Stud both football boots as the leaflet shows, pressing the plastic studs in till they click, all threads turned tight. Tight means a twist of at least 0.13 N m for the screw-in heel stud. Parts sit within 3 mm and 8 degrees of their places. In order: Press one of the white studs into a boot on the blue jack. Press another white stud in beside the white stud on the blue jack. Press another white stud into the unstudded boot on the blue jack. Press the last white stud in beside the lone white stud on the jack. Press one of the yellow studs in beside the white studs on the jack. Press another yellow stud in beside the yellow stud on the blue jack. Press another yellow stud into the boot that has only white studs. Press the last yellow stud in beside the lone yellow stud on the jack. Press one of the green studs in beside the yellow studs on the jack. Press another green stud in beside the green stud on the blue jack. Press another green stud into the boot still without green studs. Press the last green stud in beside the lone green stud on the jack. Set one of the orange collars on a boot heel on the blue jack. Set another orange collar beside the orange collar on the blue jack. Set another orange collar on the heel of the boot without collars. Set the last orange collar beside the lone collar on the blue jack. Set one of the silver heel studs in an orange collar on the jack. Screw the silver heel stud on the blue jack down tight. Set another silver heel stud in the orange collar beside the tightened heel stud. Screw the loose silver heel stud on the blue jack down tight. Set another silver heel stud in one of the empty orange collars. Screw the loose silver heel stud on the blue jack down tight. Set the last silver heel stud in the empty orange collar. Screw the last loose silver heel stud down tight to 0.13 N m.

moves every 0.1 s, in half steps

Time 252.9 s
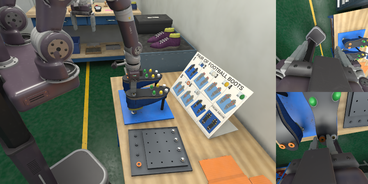C538 R497642432500600500518500402030e474521415 L428587496500600500599500485094e387484464

R496490498
R496480498
R499464490
R503450474
R506456446
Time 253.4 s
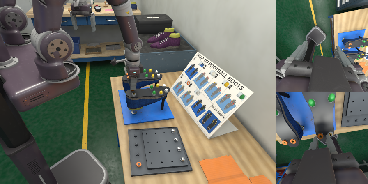C538 R497635430500600500518500402030e471515411 L428587496500600500599500485094e386483464

R509476416
R511494397
R511506393e510500441
R511516395
R511528397
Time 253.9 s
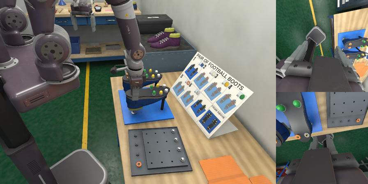C538 R499634404500600501518501402030e473512396 L428587496500600500599500485094e386484464

R511538399
R510546403
R508552404
R508554406
R508554406
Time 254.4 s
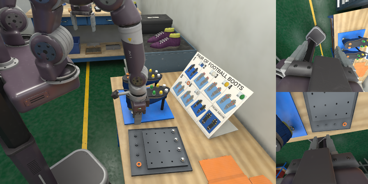C538 R502646379499600501518501402030e482522380 L428587496500600500599500485094e386484464

R508554406
R508554404
R508554406
R507556416
R505562434
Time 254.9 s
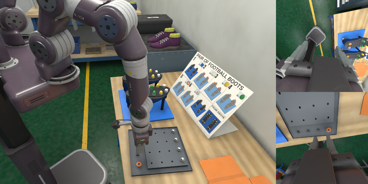C538 R504661355499600502518502402030e487537362 L428587496500600500599500485094e386484464

R503558456
R500542480
R498524496
R498510500
hold
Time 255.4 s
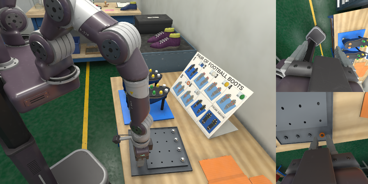C538 R505671350500600501518501402030e489546357 L428587496500600500599500485094e386484464

R498498500
hold
hold
hold
hold
hold
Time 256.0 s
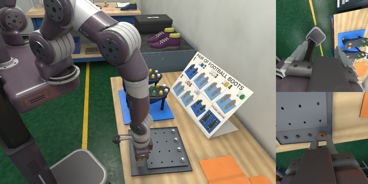C538 R505671349500600500518501402030e489546357 L428587496500600500599500485094e386484464

R498504500
R498512500
R498524500
R498530502
R498524502
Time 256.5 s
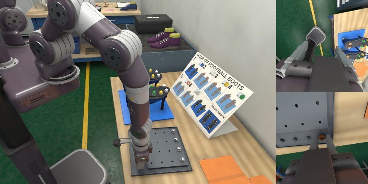C538 R505677350500600501518501402030e490551357 L428587496500600501599500485094e386484464

R498516502
hold
R498500500
hold
hold
R498498500498498500470
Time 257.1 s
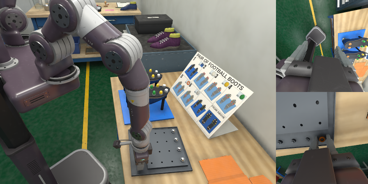C538 R505679349500600500518500402030e490553357 L428587496500600500599500485094e386484464

hold
R498498502500500500500
hold
hold
hold
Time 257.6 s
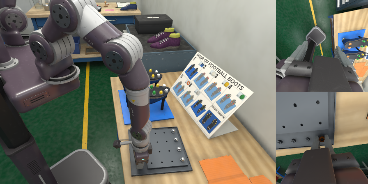C538 R505679350500600500519500402020e490553357 L428587496500600500599500485094e386484464

R498484500
R498466502
R497440508
R494422521
R491420549
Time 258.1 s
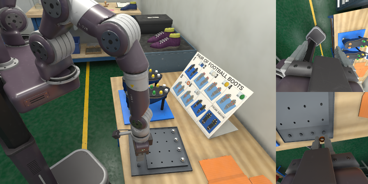C538 R505665353500600500519500402020e488542360 L428587496500600501599500485094e386484464

R488430575
R489434589
R488436595
R488438595
R488438595
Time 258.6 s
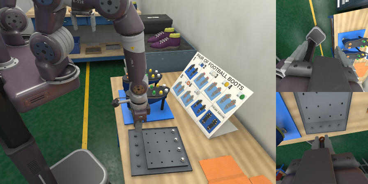C538 R503648377500600499519499402020e484525377 L428587496500600501599500485094e386484464

R488438595
R486438595
R486442595
R488446597
R488460601
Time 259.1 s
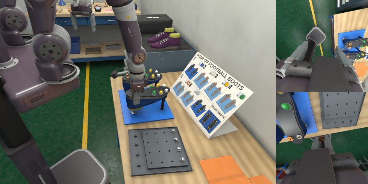C538 R500632402500600499519499402020e474512394 L428587496500600501599500485094e386484464

R485476605
R488498601
R489514587
R492526554e503528530 Le500498500
R496528520
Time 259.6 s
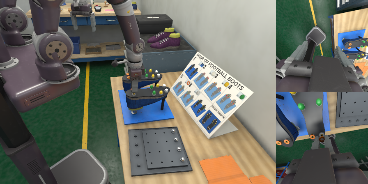C538 R498635423500600499519499402020e472514407 L428587496500600500599500485094e386484464

R498516502
R498504498
hold
hold
hold
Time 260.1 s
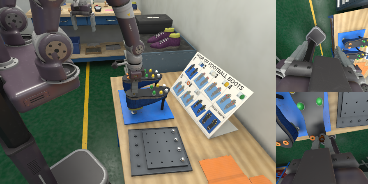C538 R498636423500600500519500402020e472516408 L428587496500600500599500485094e386484464

hold
hold
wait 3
R498500498
hold
R498498498
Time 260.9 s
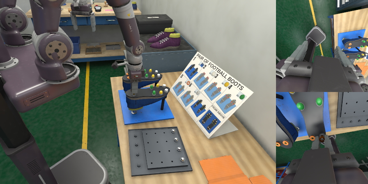C538 R498637423500600499519500402020e473516408 L428587496500600500599500485094e386484464

hold
hold
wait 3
R496486498
R490472495500498500500
R466470482500490500500
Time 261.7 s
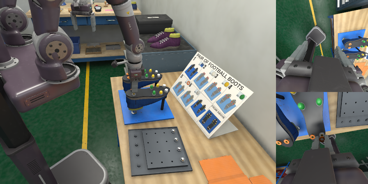C538 R498634422500600500519500402020e471514406 L428587496500600500599500485094e386484464

R439478470500480500500
R426496462500476500500
R427514462500478500500
R454524477500486500500
R483526492
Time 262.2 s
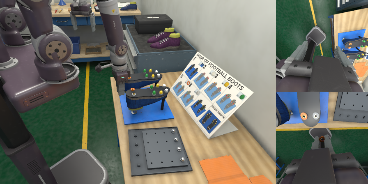C538 R482634415501600500536500407020e464510403 L428587496500600500599500485094e386484464

R496518498
hold
hold
hold
hold
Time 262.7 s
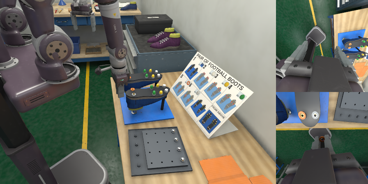C538 R482636415500600500536500407020e465512404 L428587496500600500599500485094e386484464

hold
hold
hold
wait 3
R500486500
R506474503
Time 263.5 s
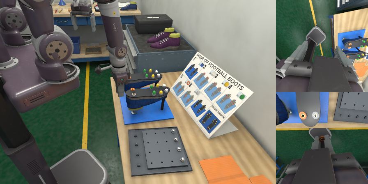C538 R482635415501600500536500407020e464511404 L428587496500600500599500485094e386484464

R531472515500510500500
R557478530500520502500
R571494537500524502500
R569512535500522500500
R544524523500514498500
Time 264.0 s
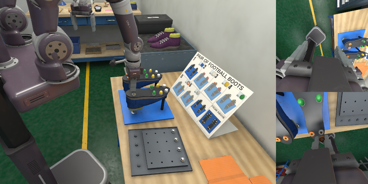C538 R498633423499600499520500402020e470513406 L428587496500600500599500485094e386484464

R513526507
R498516500
hold
hold
hold
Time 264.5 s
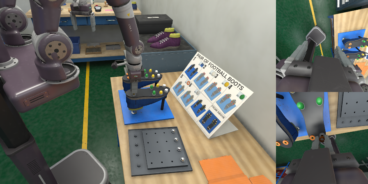C538 R498636423500600500519500402020e473516408 L428587496500600500599500485094e386484464

hold
hold
R498498498
hold
hold
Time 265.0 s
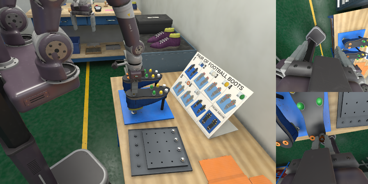C538 R498636423500600500519500402020e473516408 L428587496500600500599500485094e386484464

hold
hold
hold
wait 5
R498510498
R498522498
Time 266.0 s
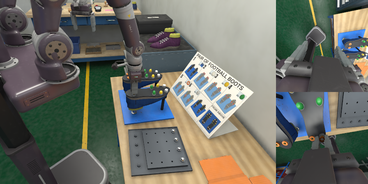C538 R498637423500600500519500402020e473517408 L428587496500600500599500485094e386484464

R498520498
R498510500
R496506498
R496504498
R498504500
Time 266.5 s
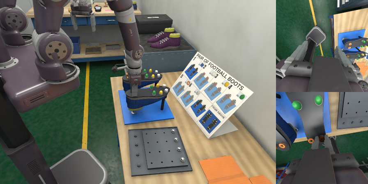C538 R498641423500600500519500402020e475519409 L428587496500600500599500485094e386484464

hold
hold
R498500500500500500510
hold
R498498498
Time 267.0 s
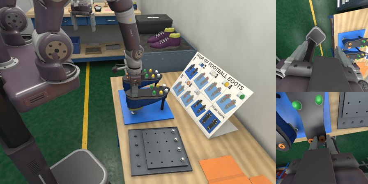C538 R498642423500600500519500402030e475520409 L428587496500600500599500485094e386484464

R498486498
R500472496
R513456489500494500500
R530450481500486500500
R553464469500476500500
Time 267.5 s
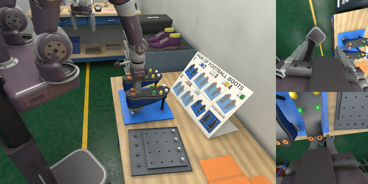C538 R503632420500600500526500404030e473514405 L428587496500600500599500485094e386484464

R573486457500468500500
R581500452500464500500
R581508452498462500500
R575520455498462498500
R567534459498462498500
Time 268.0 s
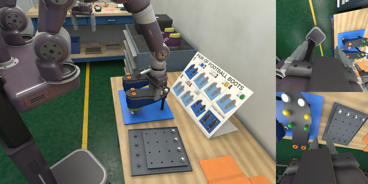C538 R524635408499600500557501418030e484519398 L428587496500600500599500485094e386484464

R560548462500464498500
R558560466500464498500
R556568468498464498500
R556570468498462496500
R554570467500462496500
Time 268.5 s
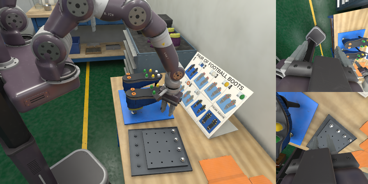C538 R540652398499600500581501442030e498536393 L428587496500600500599500485094e386484464

R551572469500464498500
R541574474498472498500
R530572481498480496500
R515556491500488496500
R504536498500494498500
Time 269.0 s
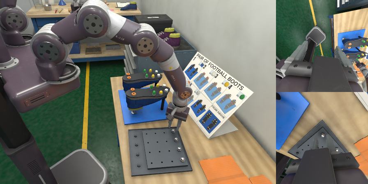C538 R548669393499600500591501459030e505557390 L428587496500600500599500485094e386484464

R498518500
hold
hold
hold
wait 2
R498498502
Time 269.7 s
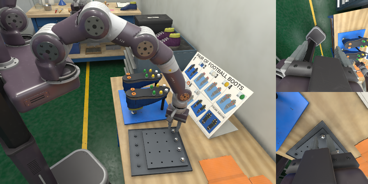C538 R548672393500600500591500459030e505559390 L428587496500600500599500485094e386484464

hold
hold
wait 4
R498508498
R498518496e496526498 Le502498500
R498524496
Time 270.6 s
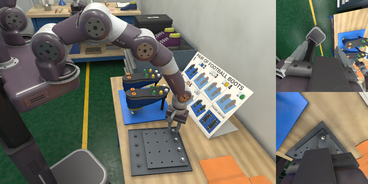C538 R548674393500600500591500459030e505562390 L428587496500600500599500485094e386484464

R498522498
R498512500
R496502500
hold
hold
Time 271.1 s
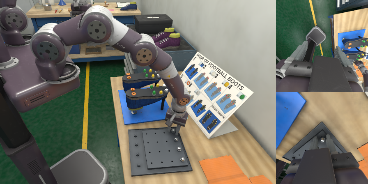C538 R548677393500600500591500459030e505565389 L428587496500600500599500485094e386484464

R498498500500500500470
hold
hold
hold
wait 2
R498484500
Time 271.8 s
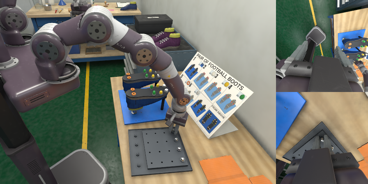C538 R548677393500600500591500459016e505565389 L428587496500600500599500485094e386484464

R498468500
R494444503500496500500
R489424511500492500500
R478412522500482500500
R470410533500470500500
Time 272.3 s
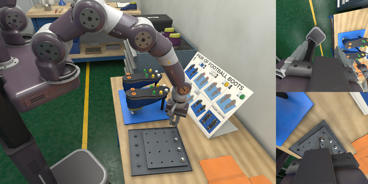C538 R547662395501600500594499466016e502550391 L428587496500600500599500485094e386484464

R466412539500464502500
R466416539500464502500
R466416541500464502500
R463420542500464502500
R459428546500462502500
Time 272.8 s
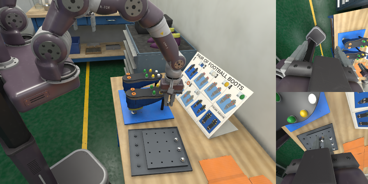C538 R538639406501600500600499498016e493529396 L428587496500600500599500485094e386484464

R454442552500462502500
R447460561500462502500
R445474567500462502500
R440488572502464502500
R438496576502464500500
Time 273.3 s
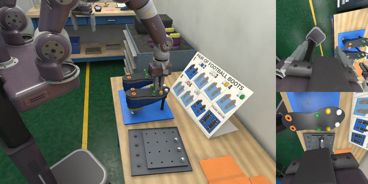C538 R526630422500600500595500532016e484519405 L428587496500600500599500485094e386484464

R436500576502464500500
R434500576500462502500
R436498576500462502500
R436498578502462500500
R436500578502462500500
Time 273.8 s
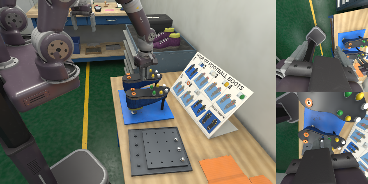C538 R510630443501600499578500562016e475518416 L428587496500600500599500485094e386484464

R436500576502464502500
R438500576502464502500
R438500576502464500500
R440502572502466500500
R447504563502470500500
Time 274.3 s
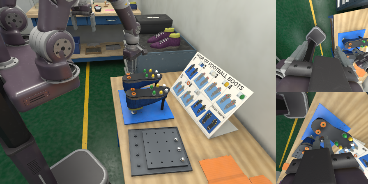C538 R494631463500600500554500584016e466520428 L428587496500600500599500485094e386484464

R464514540502480502500
R482520516502490502500
R494516503
hold
hold
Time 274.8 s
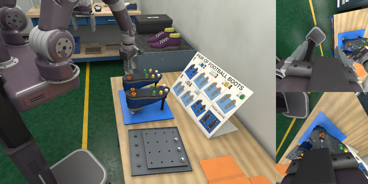C538 R489634469499600500546500589016e465523431 L428587496500600500599500485094e386484464

hold
hold
hold
hold
hold
hold
R500498498
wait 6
R500506498
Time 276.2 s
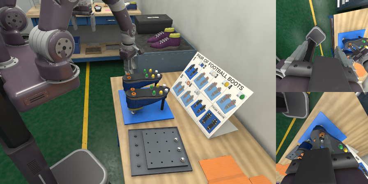C538 R489634469500600500546500589016e465523431 L428587496500600500599500485094e386484464

R500512498
R500514500
R498512500
R498510498
R498508498
